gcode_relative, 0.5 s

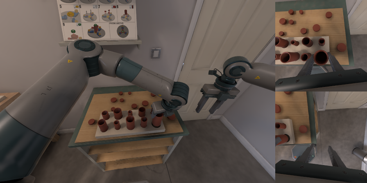R 428 -421 183, 0 0 -100, -21 -98 0, 62. L 461 -168 135, 34 5 -94, 13 -99 0, 57. Base. Camera 140 -13 595, 77 -8 -64, -10 -99 0

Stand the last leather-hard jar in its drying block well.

T2 G91 G1 X0.6 Y-0.3 Z-13.8 A0.0 B0.0 C0.0 S55.4
